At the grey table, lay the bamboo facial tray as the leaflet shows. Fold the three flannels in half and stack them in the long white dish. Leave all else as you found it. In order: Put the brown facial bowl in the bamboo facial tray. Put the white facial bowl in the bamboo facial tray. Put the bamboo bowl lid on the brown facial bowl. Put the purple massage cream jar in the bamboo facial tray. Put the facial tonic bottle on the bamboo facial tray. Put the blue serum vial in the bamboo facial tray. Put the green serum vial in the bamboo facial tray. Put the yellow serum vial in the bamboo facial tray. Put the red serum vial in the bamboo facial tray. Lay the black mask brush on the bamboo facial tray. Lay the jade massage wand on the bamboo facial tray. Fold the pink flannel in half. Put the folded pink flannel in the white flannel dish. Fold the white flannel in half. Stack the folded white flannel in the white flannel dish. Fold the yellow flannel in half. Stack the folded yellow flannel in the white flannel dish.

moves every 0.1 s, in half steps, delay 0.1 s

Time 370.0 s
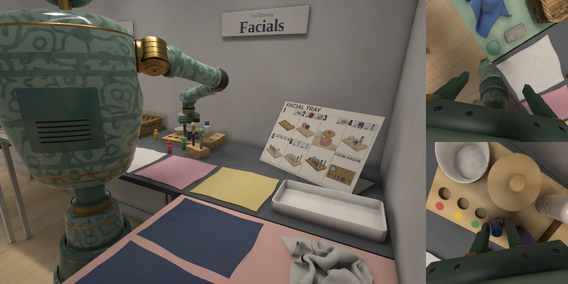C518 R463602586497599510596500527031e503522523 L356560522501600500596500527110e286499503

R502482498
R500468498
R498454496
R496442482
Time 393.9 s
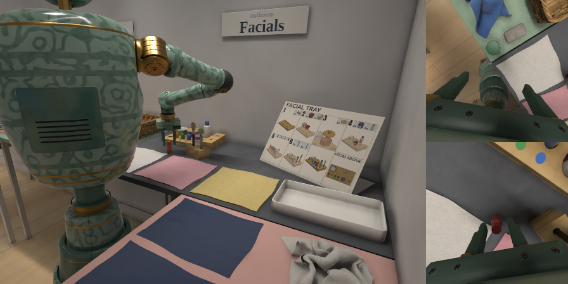C518 R442604548498600506596500527041e506524517 L356560522501600500596500527110e286499503

R500518498
R500510500
hold
hold
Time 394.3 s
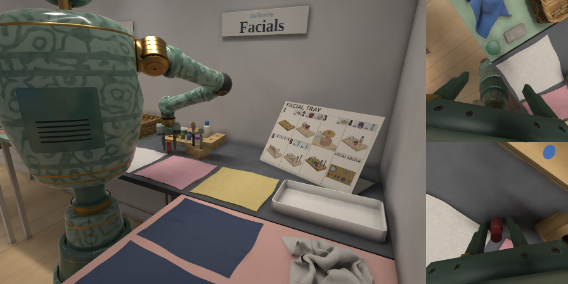C518 R443608548498600507596500527041e506525517 L356560522501600500596500527110e286499503

R500498498500500500486
hold
R500500500
hold
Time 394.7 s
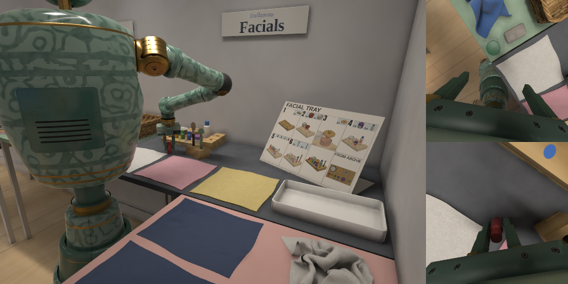C518 R442608548498600507596500527027e506525517 L356560522501600500596500527110e286499503

hold
R500498498500500500489
hold
hold
R500500500
R500500500500500500494
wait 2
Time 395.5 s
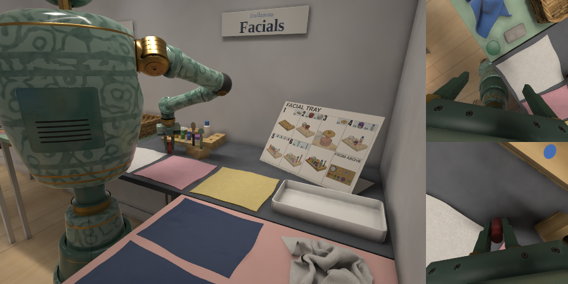C518 R442608548498600507596500527021e506525517 L356560522501600500596500527110e286499503

R500494500
R500490500
R500484500
R500478500
R498470500
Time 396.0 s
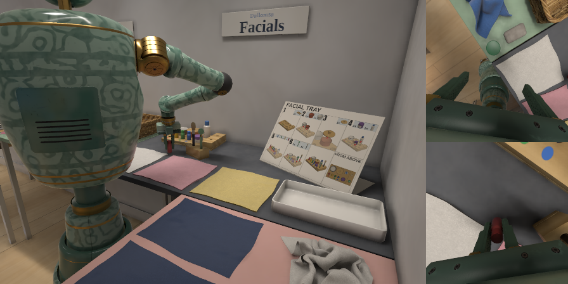C518 R442606548498600507596500527021e506524517 L356560522501600500596500527110e286499503

R497464504
R496462515
R491460525
R488466536500498500500
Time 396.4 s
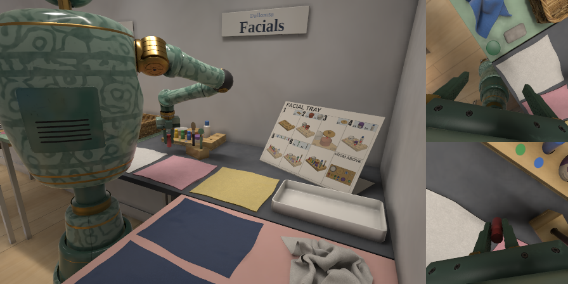C518 R442598550498600507596500527021e506521519 L356560522501600500596500527110e286499503

R487476544
R486482550500498500500e483494524
R486486550
R488488550502498500500
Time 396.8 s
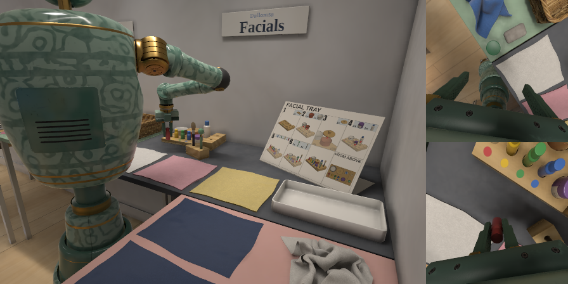C518 R439593560498600506596500529021e502521524 L356560522501600500596500527110e286499503

R490490550502496500500
R490492550
R490494552
R492494553502498502500
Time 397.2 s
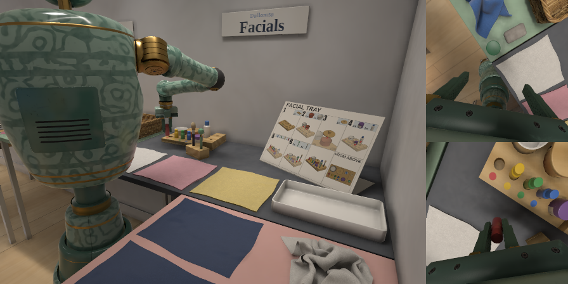C518 R436591570498600506595500530021e498521528 L356560522501600500596500527110e286499503

R494496551
R494496551500498500500
R496496553502496500500
R496498553502496500500
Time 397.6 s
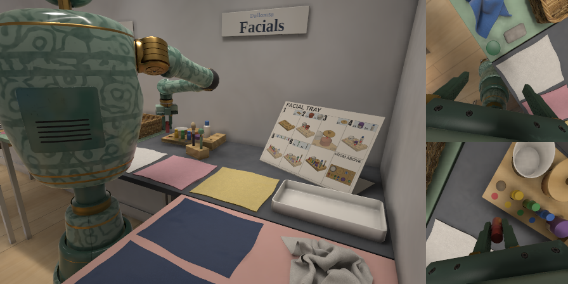C518 R435590583497600506595501532021e490523533 L356560522500600500596500527110e286499503

R498500553
R502504552502498500500
R504508550
R504516536502498500500
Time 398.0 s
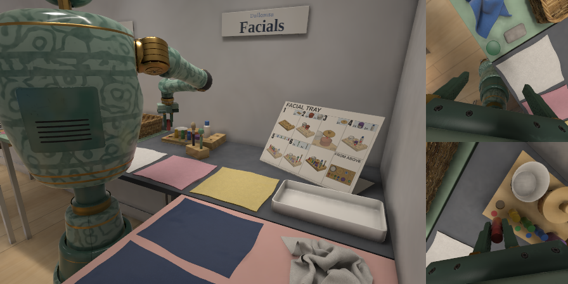C518 R434591595497600506594501534021e483524537 L356560522501600500596500527110e286499503

R505524522
R505526511
R502522504
R502516500
